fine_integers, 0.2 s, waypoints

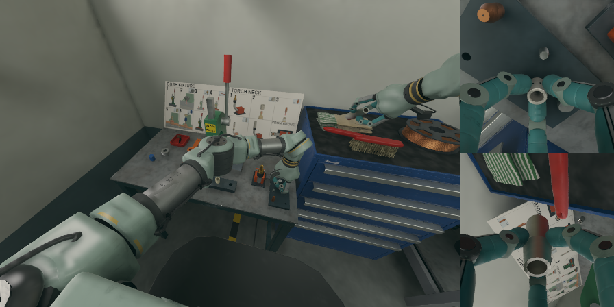R 696 -301 332, 66 24 -71, -62 71 -33, 20, tips 0 -17 145, 15 9 145, -16 10 145. L 550 -101 29, -1 0 -100, 32 95 -1, 13, tips 0 14 146, 13 -7 146, -13 -7 145. Base. Head 14 42. Camera 108 17 589, 72 18 -67, 24 -97 0
69553,-30111,33181,-9618,21571,-689,1974,0,-1742,14485,1490,920,14490,-1585,988,14546,54950,-10073,2893,-5017,-30967,76,1284,0,1420,14560,1254,-727,14555,-1271,-708,14536,0,0,0,2454,7346

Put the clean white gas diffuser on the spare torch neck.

69555,-30072,33212,-9663,21664,-702,549,-100,69,13574,-916,-470,12890,909,-427,12941,54943,-10064,4443,-5019,-30967,82,0,0,553,14072,104,-25,13868,-108,-104,13862,-15,10,9,2446,7346
